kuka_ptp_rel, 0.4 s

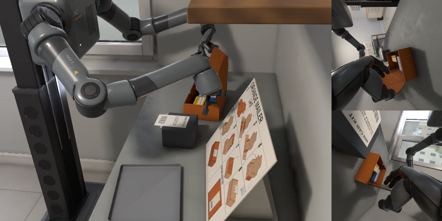R joints 40 41 -36 88 111 -63 -136, 611 -33 152, 55 64 -53, -78 63 -5, 45, tips 17 16 123, 26 78 124, 6 77 124, -13 40 66. L joints 17 39 5 89 99 -90 -140, 585 272 151, 66 -52 -54, 64 77 5, 45, tips 17 -16 123, 26 -77 125, 6 -77 124, -13 -40 67. Torso joints 699. Base. Camera 674 -1239 778, -18 84 -50, 98 18 -5

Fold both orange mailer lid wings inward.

R: PTP_REL {A1 -5.99, A2 5.43, A3 -1.81, A4 13.20, A5 -9.71, A6 15.14, A7 15.17}
R: GRIP(45.0)
L: PTP_REL {A1 14.68, A2 -1.25, A3 -5.38, A4 -19.41, A5 -0.12, A6 -7.15, A7 -9.24}
L: GRIP(44.5)
SET_base({forward 0.0, left 0.0, turn_left -0.01})
